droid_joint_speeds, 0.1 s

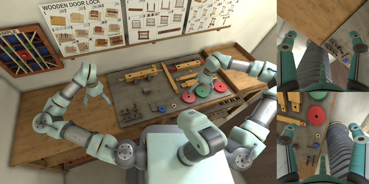R joints 126 41 -124 106 -93 89 28, 474 -232 1045, 1 1 -100, -100 0 -1, 142, tips 0 -81 147, 70 40 146, -70 41 147. L joints 91 74 -66 117 -137 146 -13, 371 400 1067, 0 0 -100, 100 1 0, 142, tips 0 82 147, 71 -41 147, -71 -41 147. Torso joints 356. Base. Camera -63 178 1780, 56 -2 -83, -1 -100 2

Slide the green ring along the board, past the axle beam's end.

[0.00, 0.00, 0.00, 0.00, 0.00, 0.00, 0.00, 0.00, 0.000, 0.000, 0.000, 0.000, 0.000, 0.000, 0.000, 0.000, 0.000, 0.00, 0.00, 0.00, 0.00, 0.00, 0.00, 0.00, 0.00, 0.000, 0.000, 0.000, 0.000, 0.000, 0.000, 0.000, 0.000, 0.000, 0.000, -0.021, 0.087, -0.62]
